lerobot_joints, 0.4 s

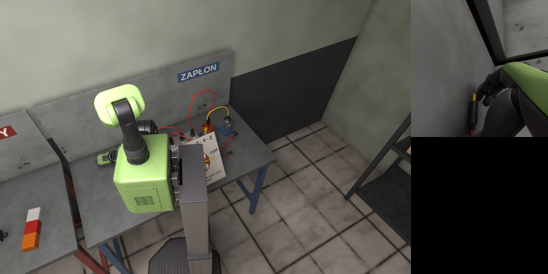R joints 2 31 48 -3 -8, 439 -535 18, 16 -58 -80, 98 16 8, 54, tips 15 12 124, 24 81 126, 6 82 125, -10 40 66. Torso joints 937. Base. Camera -121 502 1348, -5 -66 -75, -100 8 -1
{"j1.pos": 1.9, "j2.pos": 30.7, "j3.pos": 48.0, "j4.pos": -3.4, "j5.pos": -8.2, "grip.pos": 57, "thumb_x.pos": 15.1, "thumb_y.pos": 12.0, "thumb_z.pos": 124.4, "index_x.pos": 23.9, "index_y.pos": 81.2, "index_z.pos": 125.6, "middle_x.pos": 6.0, "middle_y.pos": 81.6, "middle_z.pos": 125.3, "ring_x.pos": -9.8, "ring_y.pos": 40.0, "ring_z.pos": 66.1, "t1.pos": 937.3, "forward.pos": 0.0, "left.pos": 0.0, "turn_left.pos": 0.0}

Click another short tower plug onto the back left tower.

{"j1.pos": 3.8, "j2.pos": 30.8, "j3.pos": 44.2, "j4.pos": -0.6, "j5.pos": -9.7, "grip.pos": 56, "thumb_x.pos": 14.6, "thumb_y.pos": 12.5, "thumb_z.pos": 124.9, "index_x.pos": 23.9, "index_y.pos": 81.2, "index_z.pos": 125.6, "middle_x.pos": 6.0, "middle_y.pos": 81.7, "middle_z.pos": 125.3, "ring_x.pos": -9.8, "ring_y.pos": 40.0, "ring_z.pos": 66.2, "t1.pos": 937.3, "forward.pos": 0.0, "left.pos": 0.0, "turn_left.pos": 0.0}
